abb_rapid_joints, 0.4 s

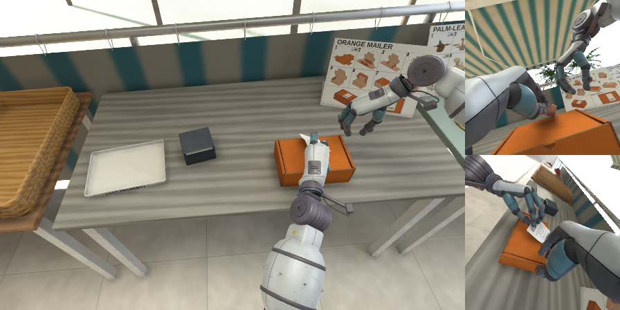R joints 77 42 -58 87 90 -69 -44, 753 -151 939, 0 1 -100, 21 98 1, 26, tips 21 35 153, 30 81 155, 6 81 154. L joints 20 8 -24 111 -34 -17 53, 701 -18 924, 78 -36 -52, -57 -4 -82, 0, tips 21 -50 153, 30 -65 155, 6 -76 154. Torso joints 504. Base. Camera 167 278 1590, 63 -1 -78, -7 -100 -4
T_ROB_R: MoveAbsJ [76.6,41.7,-57.8,86.9,90.4,-68.7,-44.2], vmax, fine, tool0;
T_ROB_R: g_MoveTo 25.6;
T_ROB_R: Set_thumb [21.2,34.8,153.1];
T_ROB_R: Set_index [30.0,80.5,154.6];
T_ROB_R: Set_middle [6.1,80.9,154.3];
T_ROB_L: MoveAbsJ [19.7,8.3,-24.0,111.5,-33.6,-17.3,53.0], vmax, fine, tool0;
T_ROB_L: g_MoveTo 0.4;
T_ROB_L: Set_thumb [21.3,-49.9,152.9];
T_ROB_L: Set_index [30.1,-64.8,154.8];
T_ROB_L: Set_middle [5.7,-76.5,154.3];
Set_torso [504.0];
Set_base [0.0,0.0,0.0];

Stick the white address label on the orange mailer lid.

T_ROB_R: MoveAbsJ [77.4,33.9,-61.5,84.8,85.2,-65.5,-38.8], vmax, fine, tool0;
T_ROB_R: g_MoveTo 25.5;
T_ROB_R: Set_thumb [21.4,34.9,153.2];
T_ROB_L: MoveAbsJ [16.2,6.4,-22.2,110.4,-36.0,-13.1,53.0], vmax, fine, tool0;
T_ROB_L: g_MoveTo 0.0;
T_ROB_L: Set_thumb [22.2,-53.5,151.8];
T_ROB_L: Set_index [29.6,-61.5,153.3];
T_ROB_L: Set_middle [5.7,-76.5,154.2];
Set_base [-0.1,-0.1,0.0];
